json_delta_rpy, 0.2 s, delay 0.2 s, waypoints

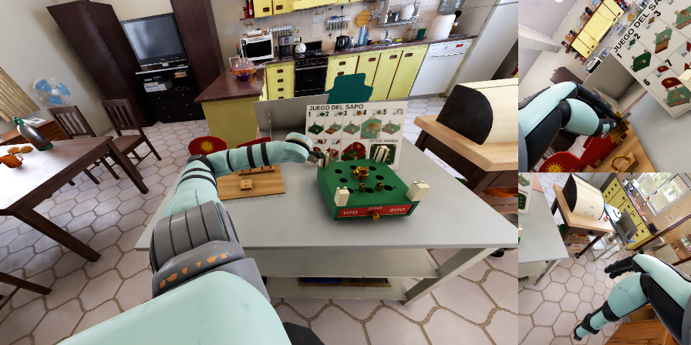R 444 -120 534, 0 0 -100, 100 0 0, 81, tips 13 -10 103, 18 89 104, 3 90 105. L 443 569 196, 22 43 -88, -43 -77 -48, 0, tips 13 -36 104, 18 -45 105, 4 -46 105. Base. Head 64 36. Camera 99 80 575, 27 72 -63, 89 -44 -12

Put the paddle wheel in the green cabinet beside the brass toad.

{"right": {"position": {"x": 0.0, "y": -0.1, "z": -0.1}, "rotation": {"roll": 0.2, "pitch": 0.3, "yaw": 0.1}}, "left": {"position": {"x": 45.3, "y": -89.1, "z": 0.0}, "rotation": {"roll": 7.4, "pitch": -4.0, "yaw": 0.2}, "thumb": {"thumb_x": 0.9, "thumb_y": -10.1, "thumb_z": -3.7}, "index": {"index_x": -1.0, "index_y": 8.1, "index_z": -3.4}, "middle": {"middle_x": 0.2, "middle_y": 4.7, "middle_z": -2.6}}, "base": {"forward": 0.0, "left": -0.1, "turn_left": 0.0}, "head": {"pan": -0.1, "tilt": 0.0}}
